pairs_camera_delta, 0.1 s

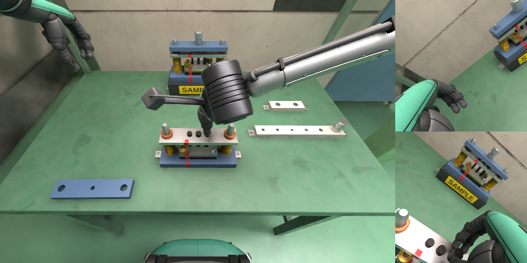R 24 -11 425, 0 61 79, 2 -79 61, 10, tips 15 33 124, 23 57 125, 5 59 125, -10 43 56, -22 42 51. L -282 -175 398, 0 63 78, 0 78 -63, 44, tips 15 -17 124, 24 -76 125, 6 -76 125, -10 -40 66, -21 -39 60. Base. Head 0 44. Camera 465, 0 -62 -78

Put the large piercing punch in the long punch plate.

R: position x=+0 y=+3 z=+4 rotation rx=+0.1 ry=+0.0 rz=+0.0 grip=-10 thumb thumb_x=+1 thumb_y=+11 thumb_z=-3 index index_x=-1 index_y=-4 index_z=-2 middle middle_x=+0 middle_y=-6 middle_z=-3 ring ring_x=+0 ring_y=+0 ring_z=+0 little little_x=+0 little_y=+0 little_z=+0 | L: position x=+0 y=+0 z=+0 grip=-1 thumb thumb_x=+0 thumb_y=+0 thumb_z=+0 index index_x=+0 index_y=+0 index_z=+0 middle middle_x=+0 middle_y=+0 middle_z=+0 ring ring_x=+0 ring_y=+0 ring_z=+0 little little_x=+0 little_y=+0 little_z=+0 | base forward=+0 left=+0 turn_left=+0.0
